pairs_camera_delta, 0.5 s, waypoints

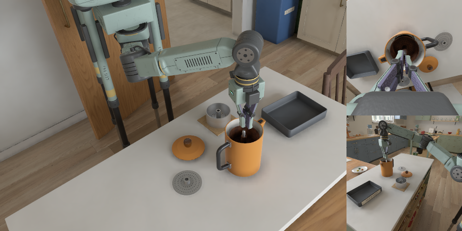R 214 16 943, 12 74 66, -95 28 -14, 3. Base. Camera 854, -12 -74 -66

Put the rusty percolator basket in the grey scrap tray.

position x=+6 y=+52 z=+45 rotation rx=+0.0 ry=+0.0 rz=-0.1 grip=+29 | base forward=+0 left=+0 turn_left=+0.0
